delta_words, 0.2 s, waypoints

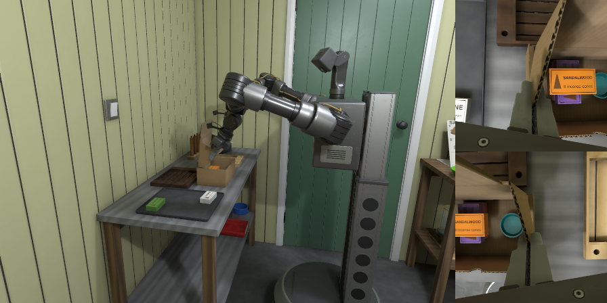R -29 336 1522, -31 95 3, 3 -2 100, 2. L -74 369 1304, -47 86 21, 43 2 90, 2. Base. Camera 522, 0 25 97, 100 0 0

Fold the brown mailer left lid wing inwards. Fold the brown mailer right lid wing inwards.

R right 2 down 3 near 10 tipnear 1 cw 9 tipleft 2 close 1 L right 6 down 3 away 11 tipaway 1 ccw 9 tipleft 1 close 2 B500500500
